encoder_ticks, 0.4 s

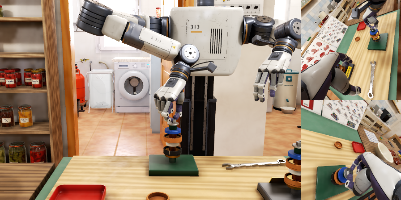R joints 98 31 -118 130 54 -94 136, 438 -135 163, 0 0 -100, 84 -55 0, 4, tips 18 33 106, 18 60 108, 7 44 66, -10 41 58, -21 40 53. L joints 59 65 -58 140 66 -69 31, 403 157 246, 0 0 -100, -76 65 0, 77, tips 15 -1 124, 24 -92 125, 6 -93 125, -10 -40 66, -22 -39 60. Torso joints 729. Base. Camera 1378 -158 423, -98 -5 -20, -5 100 0
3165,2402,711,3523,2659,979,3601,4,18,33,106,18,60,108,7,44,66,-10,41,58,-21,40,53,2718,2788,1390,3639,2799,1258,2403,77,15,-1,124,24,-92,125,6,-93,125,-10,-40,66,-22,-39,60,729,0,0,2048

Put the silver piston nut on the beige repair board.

3260,2591,576,3568,2469,1442,3038,0,20,54,93,23,37,92,7,44,63,-10,42,56,-21,41,52,2718,2788,1389,3637,2799,1259,2402,77,15,-1,124,24,-92,125,6,-92,125,-10,-40,66,-21,-40,60,729,0,0,2048
